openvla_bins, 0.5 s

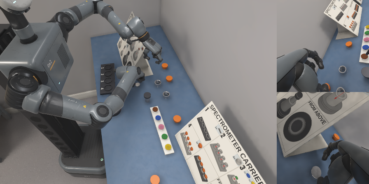R -5 -64 1240, 10 60 79, 67 -63 39, 25, tips 17 18 108, 27 75 109, 6 44 75, -13 40 66. L 84 -177 1073, 6 62 78, -89 -33 32, 22, tips 18 -19 108, 26 -73 109, 6 -44 75, -13 -40 67. Camera 1768, -6 -62 -78

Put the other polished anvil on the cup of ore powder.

130 131 135 128 128 127 66 128 128 128 128 128 128 128 128 128 128 128 128 128 128 128 128 128 128 60 128 128 128 128 128 128 128 128 128 128 128 128
